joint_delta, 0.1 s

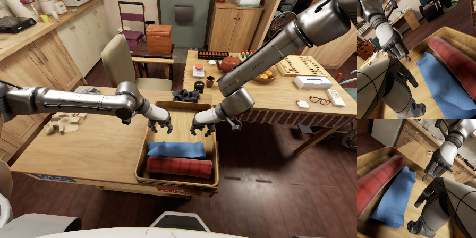R joints 111 37 -136 106 -140 -11 -123, 500 -70 85, 0 0 -100, 9 100 0, 21, tips 14 25 134, 16 77 135, 7 46 80, -11 43 71. L joints 62 61 -80 125 79 -40 -12, 503 107 86, 0 0 -100, -5 100 0, 26, tips 14 -22 134, 16 -80 136, 7 -47 80, -11 -43 71. Torso joints 744. Base. Camera 132 6 637, 63 4 -78, 7 -100 0

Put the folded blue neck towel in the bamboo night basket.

R504498498498497497507499t500500500i500500500m500500500r500500500 L503499502498506498497501t500500500i500500500m500500500r500500500 B500500500
